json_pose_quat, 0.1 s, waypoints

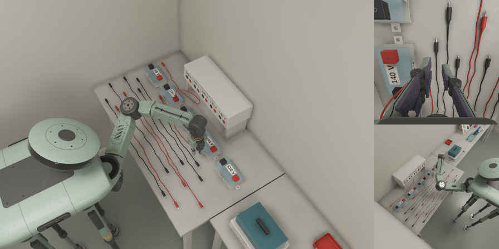R 681 -42 127, 0 1 -100, -100 0 0, 19. Base. Camera 181 -794 1669, 29 49 -82, 86 -51 0
{"arm": {"position": [0.681, -0.042, 0.127], "rotation": [0.004, -0.706, 0.708, 0.006], "gripper": 0.019}, "base": [0.000, 0.000, 0.000]}

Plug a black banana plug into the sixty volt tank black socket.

{"arm": {"position": [0.681, -0.043, 0.109], "rotation": [0.001, -0.708, 0.706, 0.001]}}
